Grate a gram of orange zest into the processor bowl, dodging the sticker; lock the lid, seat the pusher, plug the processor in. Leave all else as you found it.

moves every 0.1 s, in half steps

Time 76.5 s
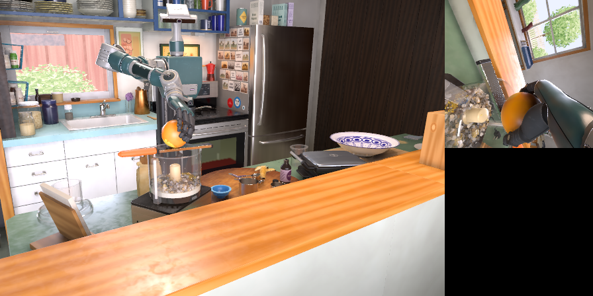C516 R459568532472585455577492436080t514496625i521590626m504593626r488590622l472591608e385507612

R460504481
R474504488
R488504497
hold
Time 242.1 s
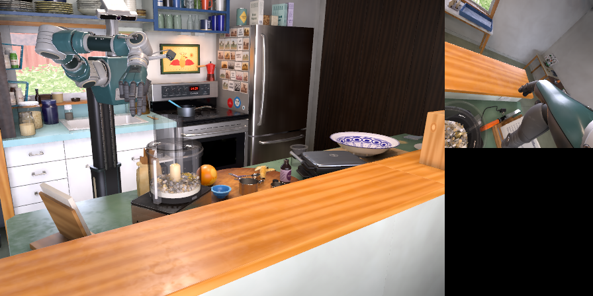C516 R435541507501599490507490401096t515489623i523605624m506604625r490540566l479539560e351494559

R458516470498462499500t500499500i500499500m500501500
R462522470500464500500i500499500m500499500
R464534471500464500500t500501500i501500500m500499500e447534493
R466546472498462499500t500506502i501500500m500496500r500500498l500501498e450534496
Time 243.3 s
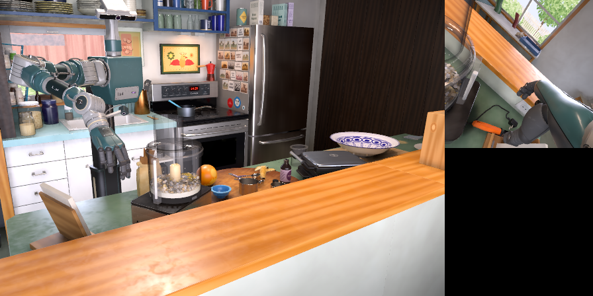C516 R420588492507599493568490427079t515500625i523593626m506593625r490540566l478538560e332518555

R496604495500482500500i500496500m500495500
R496602495498482499500t500504500i500496500m500495500
R497574498498486499500t500504500i500495500m500495500e527542496
R496532502t500503500i500499500m500499500l501501500
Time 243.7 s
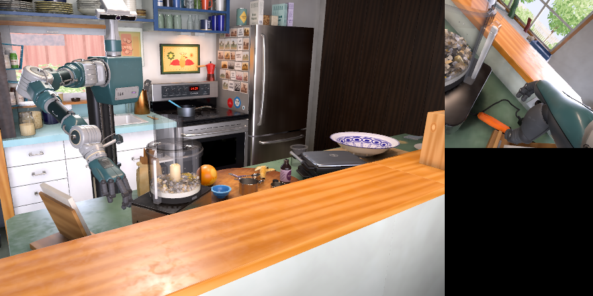C516 R420608490508600494576490436069t515505625i523589625m506588625r490540566l478538560e338527554

Rt500513499i500494500m500494499r500500498l501501498
Rt500501500i500499500m500499500r500501500l500501500
Rt500509500i500494500m500495500r500500499l500500499
Rt500495500i500501500m500502501r500500501l500500501
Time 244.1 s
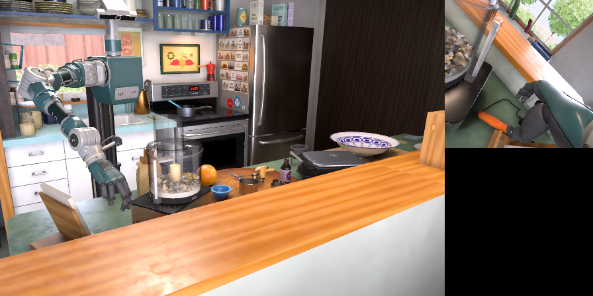C516 R419609490508599493577490437058t515512624i523585625m506584625r490541565l479539559e338527554

hold
R502498508
Rt500498500
hold
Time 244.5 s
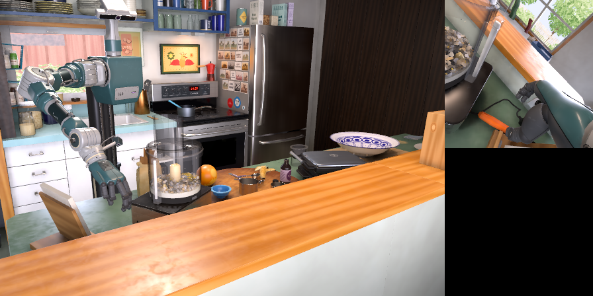C516 R420610490508599494577490437062t515508624i523585625m506586626r490540566l479539559e338527554

hold
hold
hold
hold
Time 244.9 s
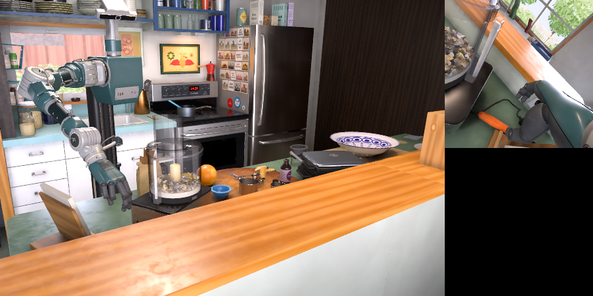C516 R420610490508599494577490437062t515508624i523585625m506586626r490540566l479539559e338527554

hold
hold
hold
hold
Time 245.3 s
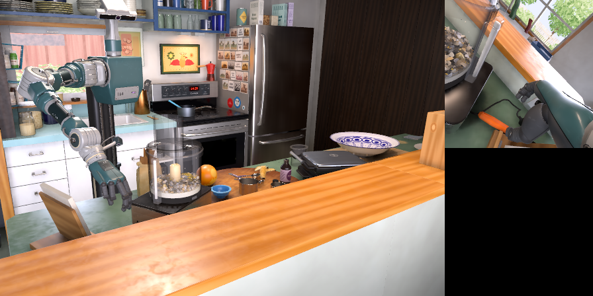C516 R420610490508599494577490437062t515508624i523585625m506586626r490540566l479539559e338527554

hold
hold
hold
hold
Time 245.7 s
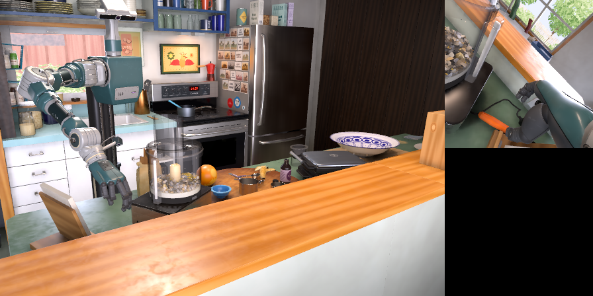C516 R420610490508599494577490437062t515508624i523585625m506586626r490540566l479539559e338527554

hold
hold
hold
hold
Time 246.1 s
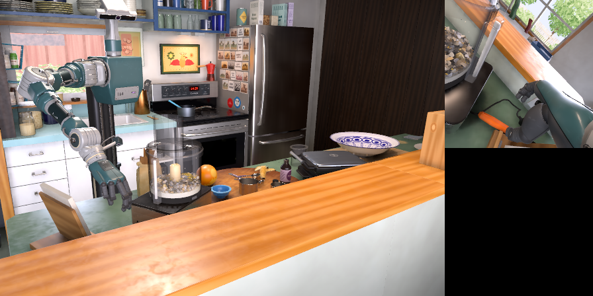C516 R420610490508599494577490437062t515508624i523585625m506586626r490540566l479539559e338527554

hold
hold
hold
hold
